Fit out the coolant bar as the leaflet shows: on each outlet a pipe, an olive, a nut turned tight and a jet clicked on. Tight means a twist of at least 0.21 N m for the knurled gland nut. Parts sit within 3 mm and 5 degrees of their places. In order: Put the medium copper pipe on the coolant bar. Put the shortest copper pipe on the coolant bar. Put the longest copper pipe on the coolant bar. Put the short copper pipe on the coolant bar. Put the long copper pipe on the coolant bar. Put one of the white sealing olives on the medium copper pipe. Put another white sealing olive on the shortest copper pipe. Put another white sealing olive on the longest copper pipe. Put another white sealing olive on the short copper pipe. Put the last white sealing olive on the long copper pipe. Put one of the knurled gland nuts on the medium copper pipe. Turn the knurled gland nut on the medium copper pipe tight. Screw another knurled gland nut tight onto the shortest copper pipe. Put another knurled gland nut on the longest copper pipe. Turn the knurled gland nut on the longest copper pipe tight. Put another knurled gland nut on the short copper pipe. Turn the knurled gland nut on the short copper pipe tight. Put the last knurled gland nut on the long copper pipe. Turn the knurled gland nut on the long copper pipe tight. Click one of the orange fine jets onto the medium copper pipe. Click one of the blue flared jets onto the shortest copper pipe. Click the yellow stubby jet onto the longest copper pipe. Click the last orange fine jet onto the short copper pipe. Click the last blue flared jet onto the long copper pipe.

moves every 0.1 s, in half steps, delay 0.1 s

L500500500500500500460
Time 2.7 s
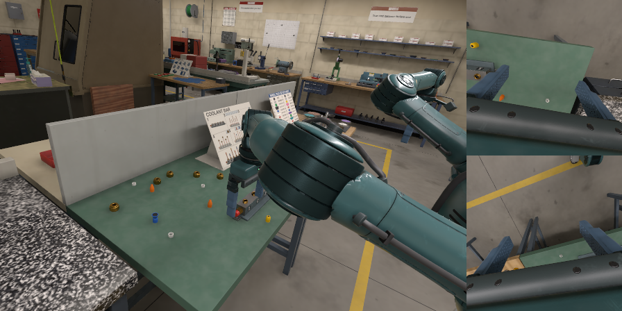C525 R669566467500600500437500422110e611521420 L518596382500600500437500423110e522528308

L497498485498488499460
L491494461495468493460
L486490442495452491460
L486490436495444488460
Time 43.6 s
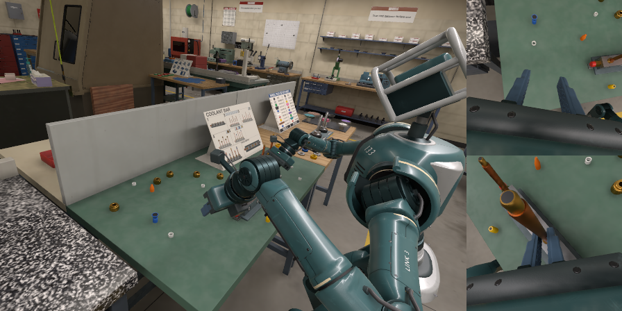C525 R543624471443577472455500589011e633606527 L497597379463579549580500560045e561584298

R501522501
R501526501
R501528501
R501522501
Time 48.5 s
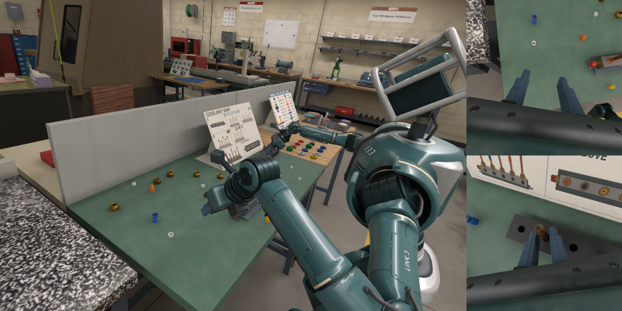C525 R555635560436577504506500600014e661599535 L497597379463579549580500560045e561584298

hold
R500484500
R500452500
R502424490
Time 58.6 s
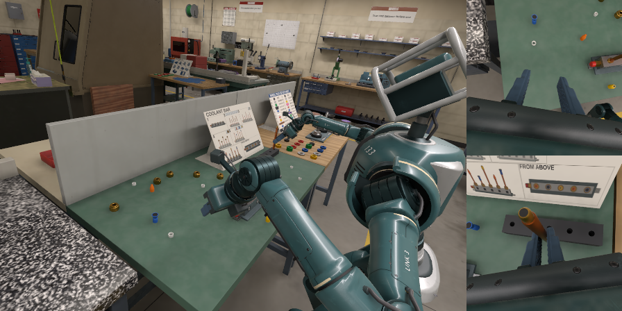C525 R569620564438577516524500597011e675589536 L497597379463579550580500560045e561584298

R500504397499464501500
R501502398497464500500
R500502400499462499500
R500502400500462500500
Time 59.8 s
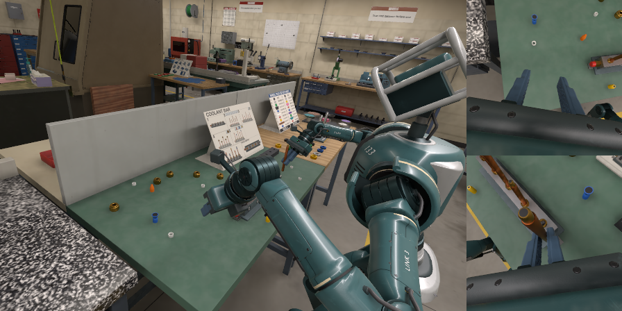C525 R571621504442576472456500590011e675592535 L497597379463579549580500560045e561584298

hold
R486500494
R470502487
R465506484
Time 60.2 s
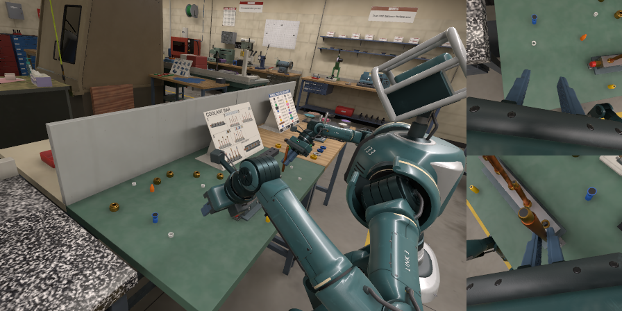C525 R570621503442576471456500590011e673593535 L497597379463579550580500560045e561584298

R468506487
R476506490
R485506493e489502503
R493506496
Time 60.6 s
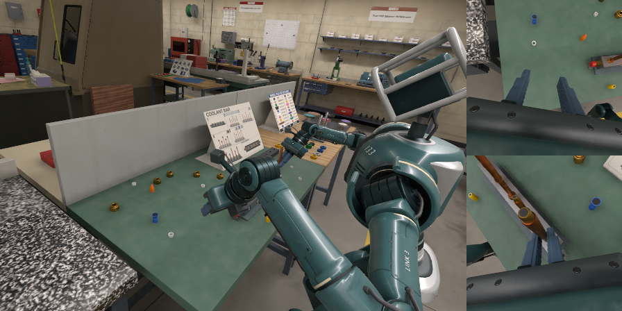C525 R563622500442577471456500590011e665597535 L497597379463579549580500560045e561584298

R499506499
R500508500
R501512501
R500518500
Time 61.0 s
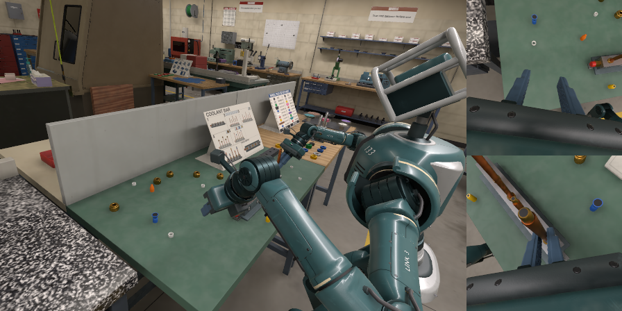C525 R562624499442576471456500590011e665597535 L497597379463579549580500560045e561584298

R501524501
R500526500
R500526500
R500516500
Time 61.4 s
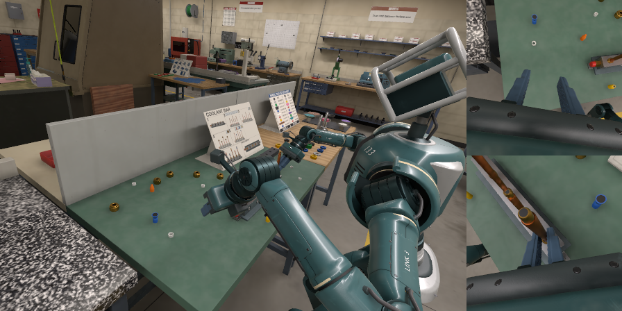C525 R562628499442576471456500590011e666598534 L497597379463579550580500560045e561584298

hold
R501504501500500500500
hold
hold
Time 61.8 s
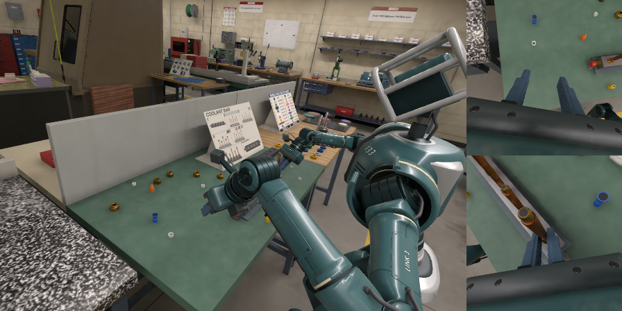C525 R562630499442576471456500590011e666599534 L497597379463579550580500560045e561584298

R500504500501500499527
hold
R500502500
hold
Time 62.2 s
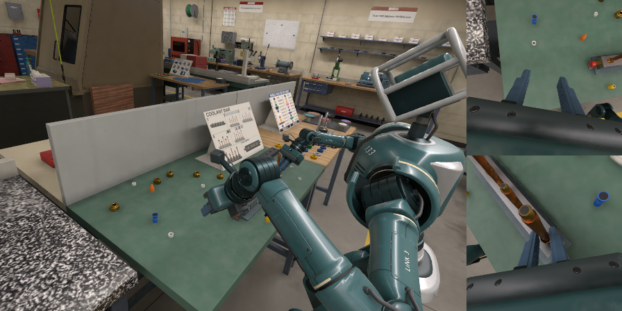C525 R562630499442576471455500590022e666599534 L497597379463579549580500560045e561584298

hold
hold
R503496503
R521480510
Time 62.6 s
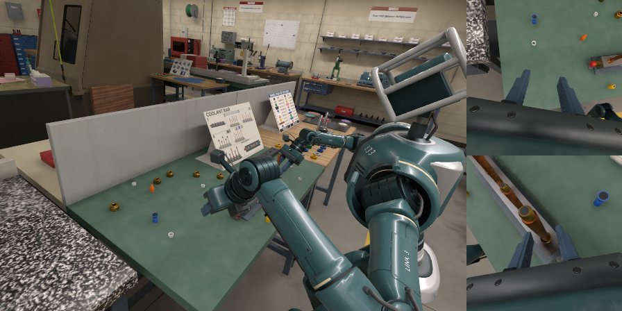C525 R562630499442576471456500590038e666599534 L497597379463579549580500560045e561584298

R545466520
R572474533
R589492542
R596510547499500499500
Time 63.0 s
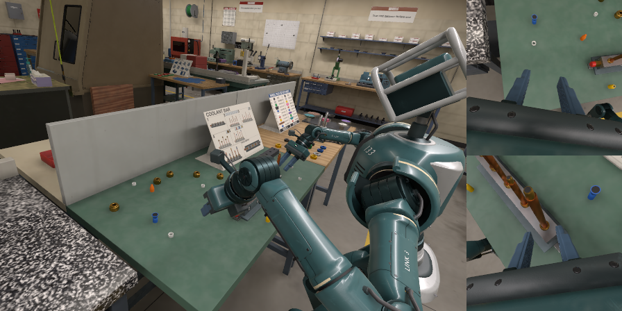C525 R571625504442576472456500590038e676592535 L497597379463579550580500560045e561584298

R597522545
R594530542
R587534541
R569540533
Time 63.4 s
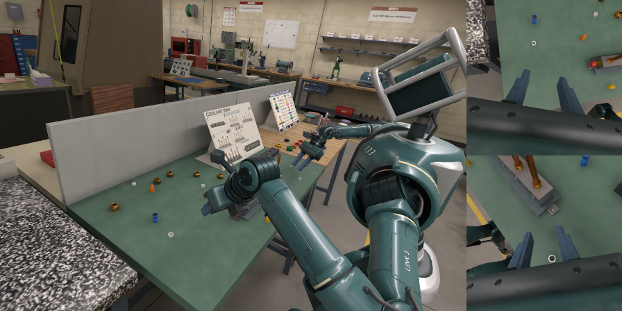C525 R591629514442576471456500590038e697573529 L497597379463579550580500559045e561584298

R545542523
R521528510
hold
hold
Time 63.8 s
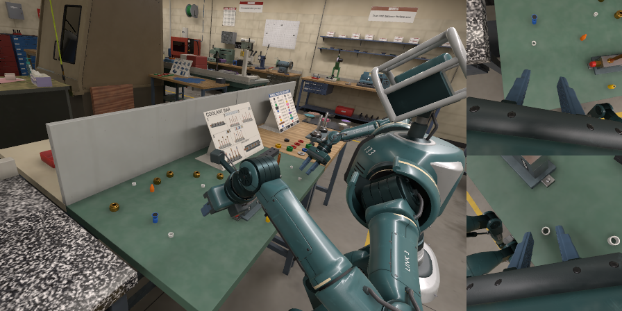C525 R602636519442576471456500590038e702565526 L497597379463579550580500560045e561584298

R500500500
R499502499
R490516496
R480532491
R477540491
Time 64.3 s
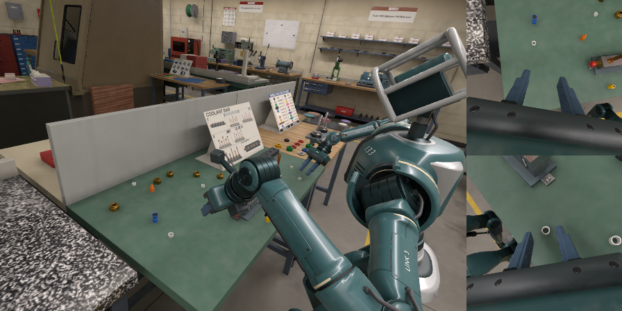C525 R601638518442577471456500590038e701566526 L497597379463579550580500560045e561584298

R480536491
R489520494
R496506499
hold
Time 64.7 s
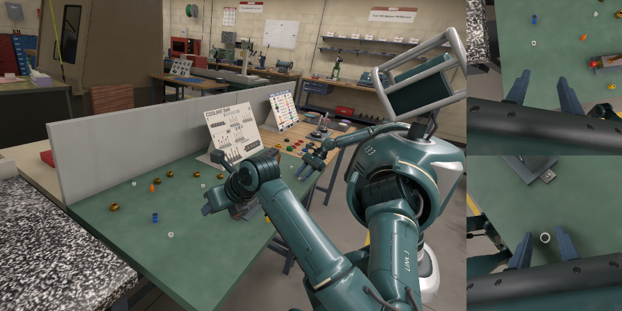C525 R597645517442576471456500590038e698573529 L497597379463579549580500560045e561584298

hold
R500500500500500500462
hold
hold
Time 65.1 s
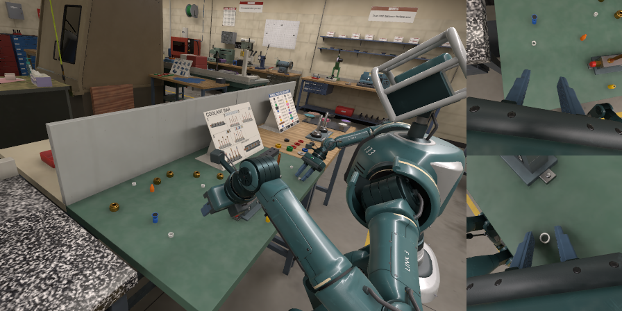C525 R597645517442577471456500590030e698573529 L497597379463579549580500560045e561584298

hold
hold
hold
R500496500
R493470496500502500500
